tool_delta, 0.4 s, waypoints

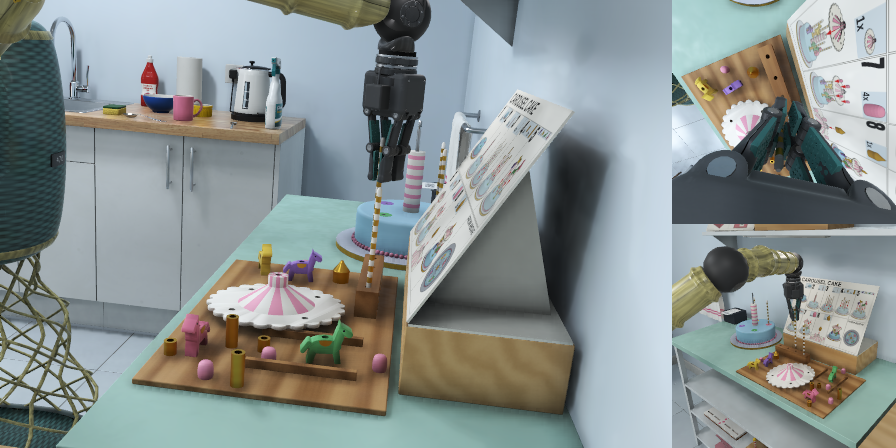R 92 181 1053, 0 100 0, 73 0 -68, 7. Base. Camera 1244, 2 25 97, 100 -8 0

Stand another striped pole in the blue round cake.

R601406484500500522493 B500500500
